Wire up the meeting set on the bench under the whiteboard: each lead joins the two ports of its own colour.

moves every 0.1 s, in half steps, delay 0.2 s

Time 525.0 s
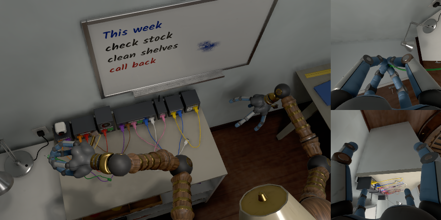C561 R634915472450587493449465422195t500390679i609500679m500609679r391500679e704867378 L409794357407531520536567564002t500516677i508504672m497495672r482496677e535852369

Lt500482489
hold
hold
hold
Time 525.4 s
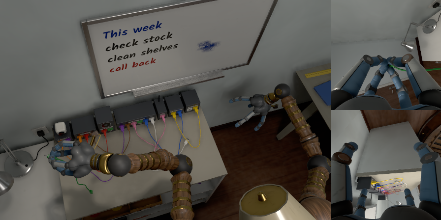C561 R634915472450587493449465422195t500390679i609500679m500609679r391500679e704867378 L409794357407531520536567564001t500516677i508504672m497495671r482496677e535852369

hold
hold
hold
hold
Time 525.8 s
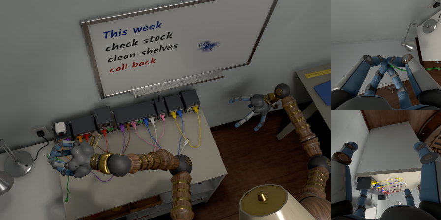C561 R634915472450587493449465422195t500390679i609500679m500609679r391500679e704867378 L409794357407531520536567564001t500516677i508504672m497495671r482496677e535852369

hold
hold
Lt500483489r527511481
hold
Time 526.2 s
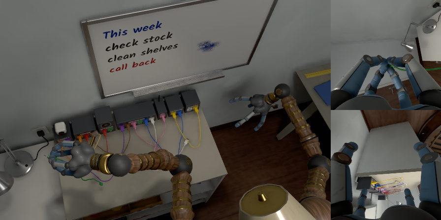C561 R634915472450587493449465422195t500390679i609500679m500609679r391500679e704867378 L409794357407531520536567564001t500516677i508504672m497495671r482496677e535852369

hold
hold
hold
hold
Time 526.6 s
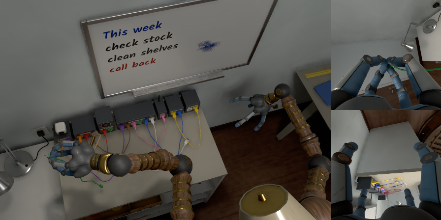C561 R634915472450587493449465422195t500390679i609500679m500609679r391500679e704867378 L409794357407531520536567564001t500516677i508504672m497495671r482496677e535852369

hold
hold
hold
hold
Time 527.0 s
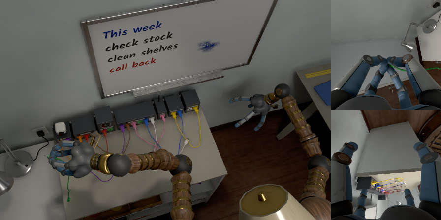C561 R634915472450587493449465422195t500390679i609500679m500609679r391500679e704867378 L409794357407531520536567564001t500516677i508504672m497495671r482496677e535852369

hold
Lr528512481
hold
hold
